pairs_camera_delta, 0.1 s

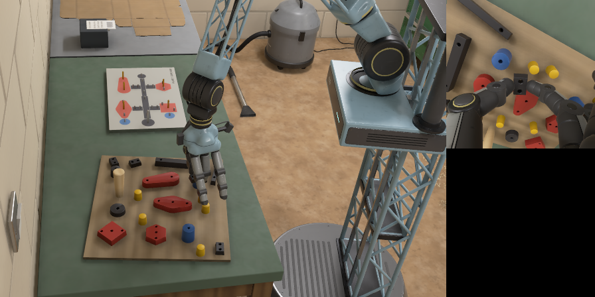R -76 71 1666, -9 79 61, 44 58 -69, 18, tips 0 -22 176, 30 111 167, 0 19 178, -30 116 164. Base. Camera 2031, 9 -79 -61

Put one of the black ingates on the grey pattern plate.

position x=-24 y=-43 z=+40 rotation rx=+0.4 ry=+1.5 rz=+0.5 grip=-15 thumb thumb_x=+0 thumb_y=+4 thumb_z=-1 middle middle_x=+0 middle_y=-6 middle_z=-2 ring ring_x=+0 ring_y=+0 ring_z=+0 | base forward=+0 left=+0 turn_left=+0.0
